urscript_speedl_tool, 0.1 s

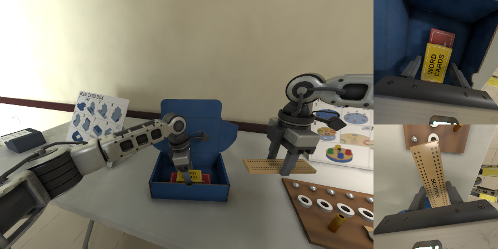R 258 260 300, 0 100 0, 0 0 -100, 50. L 10 374 372, 24 97 -2, -5 0 -100, 71. Base. Camera 412, 0 42 91, 100 0 0

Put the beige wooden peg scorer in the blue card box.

speedl(in_tool([-0.060, -0.020, 0.036, 0.00, 0.00, 0.00]), a=5) # right
rq_move(146) # right
speedl(in_tool([0.019, -0.001, -0.082, 0.00, 0.00, 0.00]), a=5) # left
rq_move(91) # left
set_base([0.000, 0.000, 0.00])
